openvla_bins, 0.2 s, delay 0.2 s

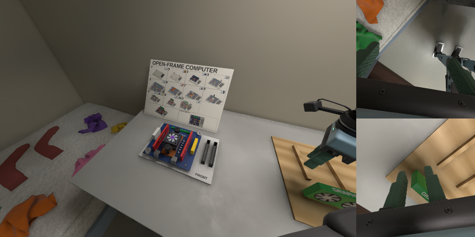R 380 117 335, 0 75 66, 77 -42 48, 29. L -491 221 267, 1 76 65, 99 -12 13, 110. Base. Camera 445, 0 -75 -66

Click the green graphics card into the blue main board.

154 142 114 128 109 110 66 128 128 128 128 128 128 255 128 128 128
